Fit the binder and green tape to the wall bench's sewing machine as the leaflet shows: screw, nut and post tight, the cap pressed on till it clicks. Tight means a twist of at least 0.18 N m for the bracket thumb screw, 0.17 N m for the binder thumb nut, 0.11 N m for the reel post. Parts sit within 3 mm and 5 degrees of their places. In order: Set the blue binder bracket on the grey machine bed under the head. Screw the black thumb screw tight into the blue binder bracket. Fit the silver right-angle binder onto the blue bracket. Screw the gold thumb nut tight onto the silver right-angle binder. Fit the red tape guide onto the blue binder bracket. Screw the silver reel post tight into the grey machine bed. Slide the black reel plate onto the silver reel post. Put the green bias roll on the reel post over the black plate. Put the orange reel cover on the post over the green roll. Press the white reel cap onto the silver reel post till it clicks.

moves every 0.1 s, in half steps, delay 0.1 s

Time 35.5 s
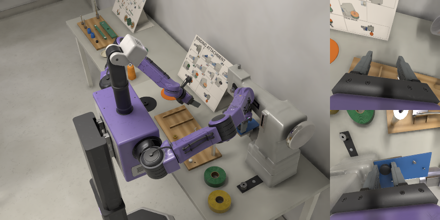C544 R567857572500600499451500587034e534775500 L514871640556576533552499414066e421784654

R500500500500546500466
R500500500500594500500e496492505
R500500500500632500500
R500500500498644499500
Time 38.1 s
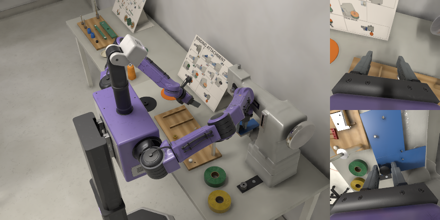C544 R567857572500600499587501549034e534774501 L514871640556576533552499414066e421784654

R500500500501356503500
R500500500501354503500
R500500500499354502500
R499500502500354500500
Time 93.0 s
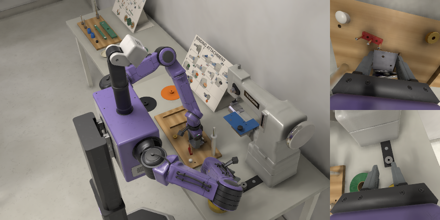C544 R556880517557577530546500411035e532788433 L510902589500600500457500590059e478775619

L500500500500500500500
hold
hold
hold
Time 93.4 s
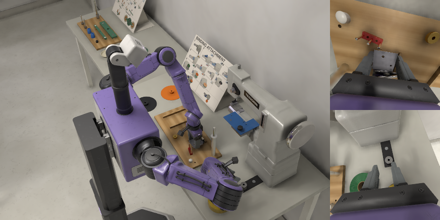C544 R556880517557577530546500411035e532788433 L510902589500600500457500590059e478775620

hold
L500474500
L502446501
L513410501500498500500
L524388500500496500500
L538374498500494500500
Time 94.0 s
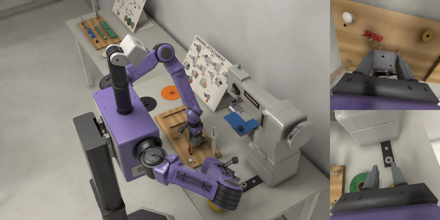C544 R556881517557577530546500411035e532788433 L511895589500600500457500590059e475770621

L549370499500494500500
L559372496500492500500e472440498
L566378495500492500500e481450489
L577386491500492500500
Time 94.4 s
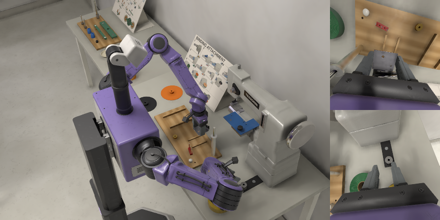C544 R556880517557577530546500411035e532788433 L518874589501600500453500588059e469759623

L588398490500492500500
L602422483500492500500
L614448482
L618468493500498500500
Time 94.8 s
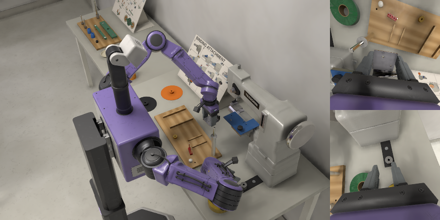C544 R555880517557577530546500411035e532788433 L532856588500600500449500586059e470754619

L613476508500502500500
L597484523501504498500
L575494528501506498500
L546512524
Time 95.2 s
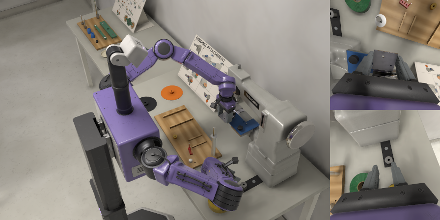C544 R556881517557577530546500411035e532788433 L551851587499600500449500586059e478762612

L526524516
L510524507
L503514503501500498500
hold
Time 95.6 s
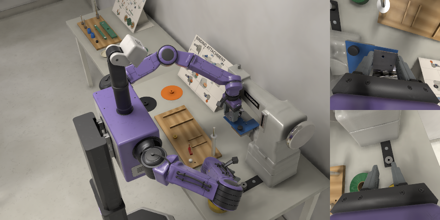C544 R556880517557577530546500411035e532788433 L557854590500600500451500587059e481768609

hold
L500500500
hold
L503500499
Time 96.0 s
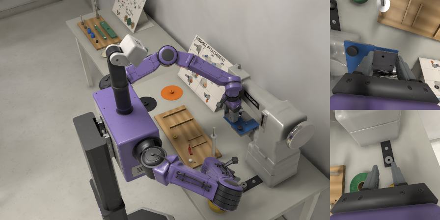C544 R556880517557577530546500411035e532788433 L557855591500600500451500587059e481768609

hold
L503500499
L503506499
L503510499e504502491
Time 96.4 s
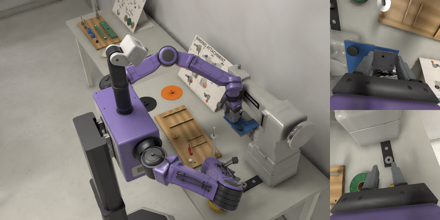C544 R556880517557577530546500411035e532788433 L557855590500600500450500587059e482768609

L500512500
L500512500
L500512500
L500514500
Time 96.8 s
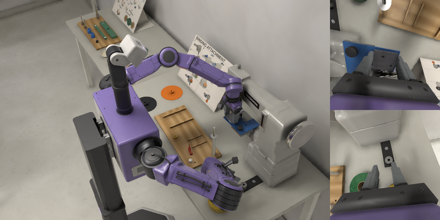C544 R556880517557577530546500411035e532788433 L558857590500600500451500587059e482769608

L500514500
L500512500
hold
hold
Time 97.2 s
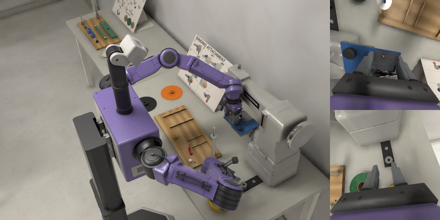C544 R556880517557577530546500411035e532788433 L558859590500600500451500587059e483770608

hold
L500500500
hold
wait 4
L500500500500500500510
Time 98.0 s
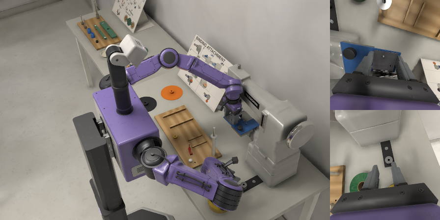C544 R556880517557577530546500411035e532788433 L558859590500600500451500587059e483770608

L500500500500500500509
hold
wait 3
L498478499
L496458498
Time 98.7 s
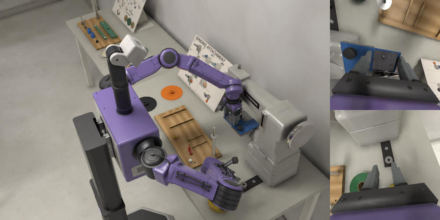C544 R556880517557577530546500411035e532788433 L558859590500600500451500587068e483770608

L483450490503496499500
L460464482505490498500
L429490478507480499500
L402518483505470498500
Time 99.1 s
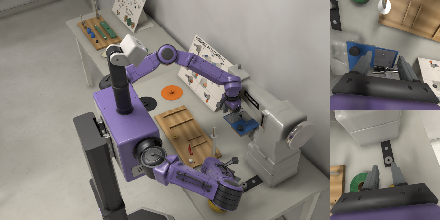C544 R556881517557577530546500411035e532788433 L555852589501600501449499586068e480765609

L383542496503464499500e456450539
L376556511498460499500e456462543
L375566522498458499500
L378572525496458500500
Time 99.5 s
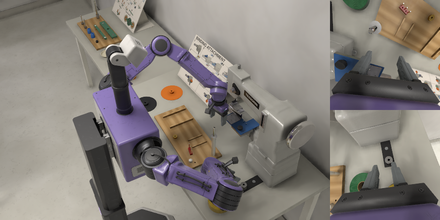C544 R556880517557577530546500411035e532788433 L538857588502600504434498575068e474756615

L380576526497458501500
L384578528497458501500
L383580530497458501500
L385580530497458501500e491504515
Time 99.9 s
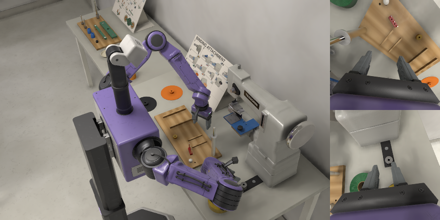C544 R556880517557577530546500411035e532788433 L518870592501600503418500557068e468754621

L384580532497460501500e496504509
L388578532497460501500e505512503
L399572528497464501500e508516502
L411562525497468501500e510522502
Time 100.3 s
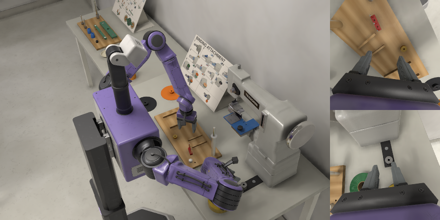C544 R556880517557577530546500411035e532788433 L499883598501600502407500536068e467755623

L431550521497474501500e508522506
L447538515497480501500
L467524509
hold
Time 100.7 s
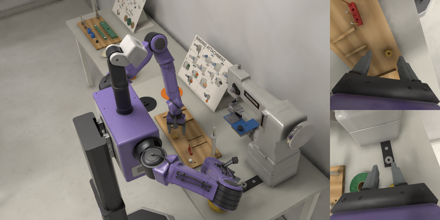C544 R556880517557577530546500411035e532788433 L486893602500600500402500521068e468759624

hold
hold
hold
L500518500502498501468
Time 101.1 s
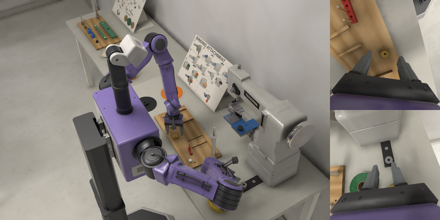C544 R556880517557577530546500411035e532788433 L484894602500600500402500518068e468760625

L501538498
L501550498
L500546500
L499530502
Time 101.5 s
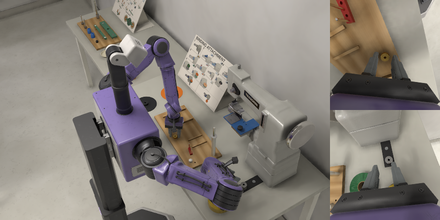C544 R556880517557577530546500411035e532788433 L484900602500600500402500517036e470765626

L499516502
hold
hold
hold
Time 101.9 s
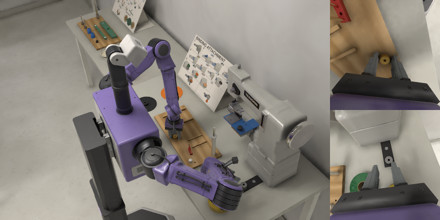C544 R556880517557577530546500411035e532788433 L484903602500600500402500517036e471769626

L500500500500500500464
hold
hold
hold
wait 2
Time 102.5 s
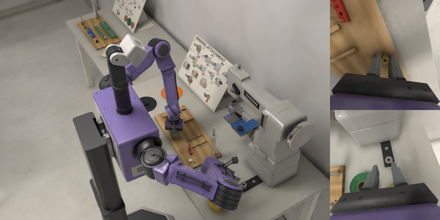C544 R556880517557577530546500411035e532788433 L484903602500600500402500517023e471769626

L503472499
L510446498500498500500
L532416493500490500500
L554404488502482501500
L580398480500474500500
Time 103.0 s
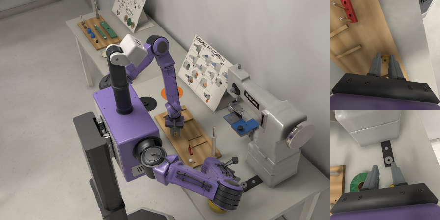C544 R556880517557577530546500411035e532788433 L486896602500600500401500516023e470762625

L595402476500470500500
L606406476498468499500
L610410476499466502500
L613414475499466502500
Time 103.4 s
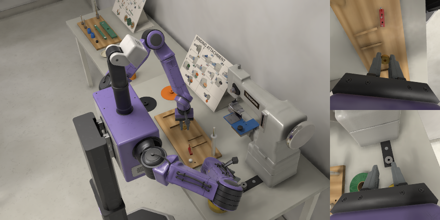C544 R556880517557577530546500411035e532788433 L501879598500600501400500500023e465753624

L616418474500464500500
L618420473498464499500
L620424474499462497500
L622426475498462499500e537506453
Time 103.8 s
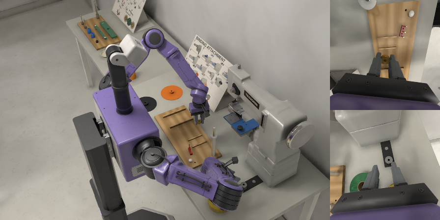C544 R556880517557577530546500411035e532788433 L520865594499600501402500480023e466752621

L624432476501462498500
L625438478501464498500
L619448480501466498500
L605468487501472498500
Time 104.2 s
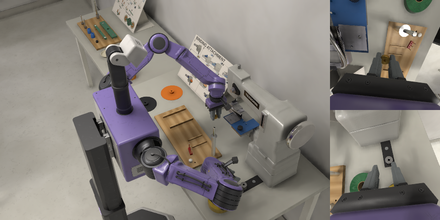C544 R556880517557577530546500411035e532788433 L540854590499600501409500459023e473754613

L585490493501478498500
L554514498501486498500
L529530500
L510528502
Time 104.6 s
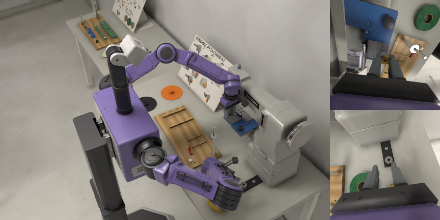C544 R556881517557577530546500411035e532788433 L556850588499600501416500446023e481762605

hold
L499506502500500500500
hold
hold
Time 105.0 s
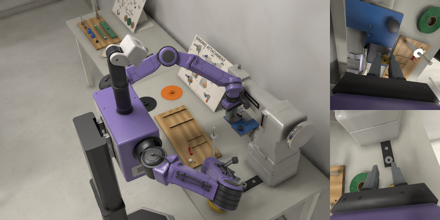C544 R556880517557577530546500411035e532788433 L557854588500600501416500445023e482764604

L500500500
hold
L502502501498500499500
L502506501
L501508503
L499510502
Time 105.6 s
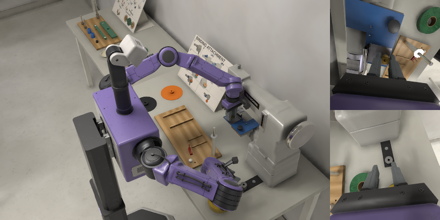C544 R556880517557577530546500411035e532788433 L557854588500600500416500445023e482765605

L499510502
L500510500
L500510500
L500508500
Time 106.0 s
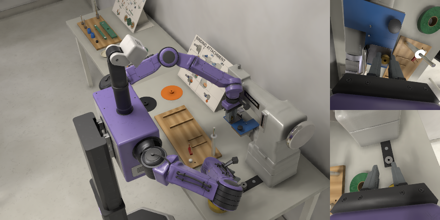C544 R556880517557577530546500411035e532788433 L557856589500600500417500445023e482766605

hold
L500500500
hold
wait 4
L500500500500548500500
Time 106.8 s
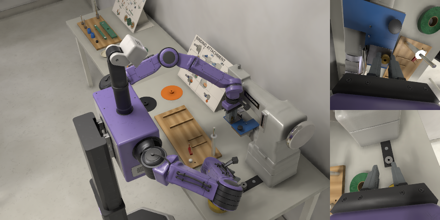C544 R556880517557577530546500411035e532788433 L557856589500600500417500445022e483766605

L500500500500598500500
L500500500500638500500
L500500500500650500500
L500500500500654500500e498508510
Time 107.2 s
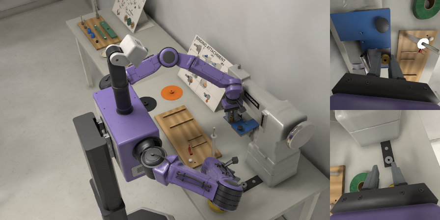C544 R556880517557577530546500411035e532788433 L557856589500600500401500484022e482768606

L498500499500654500500
L498500499500654500500
L497500501500646500500
L497500501500606500500
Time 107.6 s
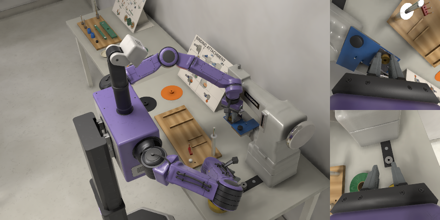C544 R556880517557577530546500411035e532788433 L557857589500600500425500567022e482769608

hold
hold
hold
hold
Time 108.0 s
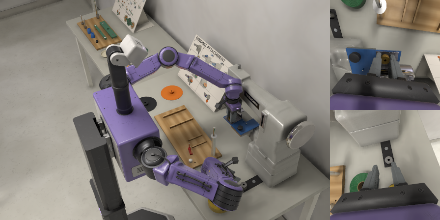C544 R556881517557577530546500411035e532788433 L557857589500600500463500593022e482770610

hold
L497500501500452500510e503494493
L497500501502404501500
L500498500500366500500
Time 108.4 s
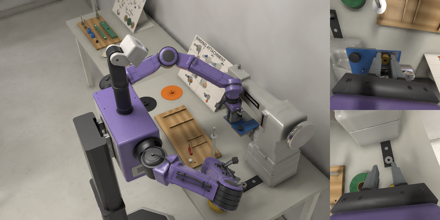C544 R556881517557577530546500411035e532788433 L557857589500600500459500591032e482770609

L500498500500354500500
L501498498500350500500e502488486
L500500500500350500500
L500498500500350500500
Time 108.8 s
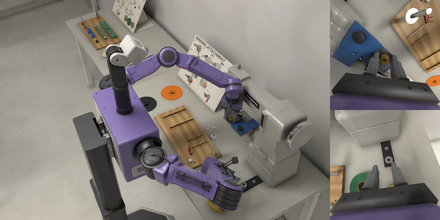C544 R556880517557577530546500411035e532788433 L557856589500600500406500535032e482769608

L500498500500358500500
L500498500500398500500
L499500502500444500500
hold
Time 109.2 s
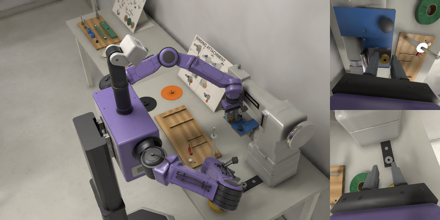C544 R556880517557577530546500411035e532788433 L557856588500600500410500457032e482767606

hold
L500500500
hold
L500500500500526500468
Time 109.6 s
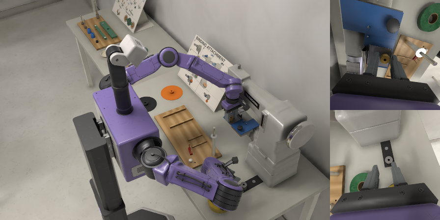C544 R556880517557577530546500411035e532788433 L557856589500600500414500449032e482767606

L500500500500572500500e499500502
L500500500500616500500
L500500500500640500500
L500500500500648500500
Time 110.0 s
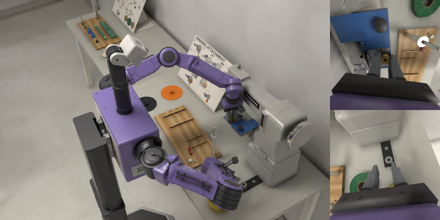C544 R556880517557577530546500411035e532788433 L557856589500600500401500489022e482767606

L498500499500650500500
L498500499500652500500e498508508
L498500499500652500500
L498500499500626500500
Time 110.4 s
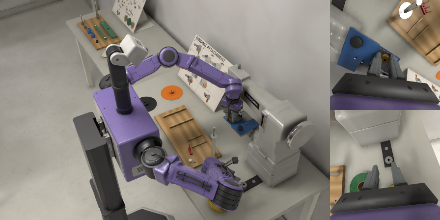C544 R556881517557577530546500411035e532788433 L557856589500600500427500568022e482769608

L498500499500578500500
hold
hold
L497500501499502502500
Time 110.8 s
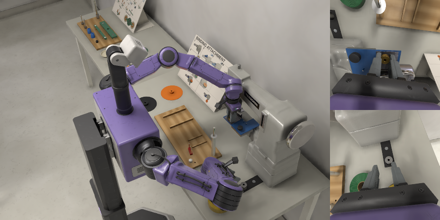C544 R556880517557577530546500411035e532788433 L557856589500600500464500593022e482770609

hold
hold
L497500501500500500500
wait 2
L500500500500500500500
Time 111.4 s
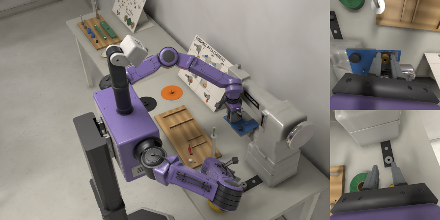C544 R556881517557577530546500411035e532788433 L557856589500600500465500594022e482770609

hold
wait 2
L497500501500450500510
L497500501500400500500
L497500501500362500500
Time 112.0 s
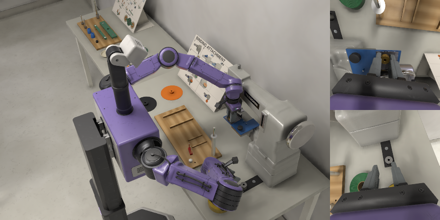C544 R556880517557577530546500411035e532788433 L557856589500600500461500592030e482770609

L500500500500352500500e502492490
L500500500500350500500
L500500500500348500500
L500500500500346500500
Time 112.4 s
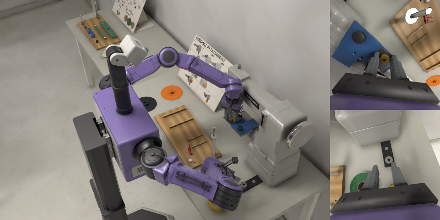C544 R556880517557577530546500411035e532788433 L557857589500600500406500535032e482769608

L500500500500356500500e501490489
L500500500501396498500
L500500500501444498500
hold
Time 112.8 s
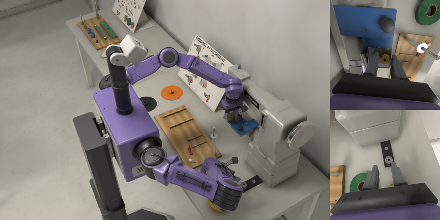C544 R556880517557577530546500411035e532788433 L557857589500600500410500456032e482768606

hold
hold
hold
L500500500500550500468
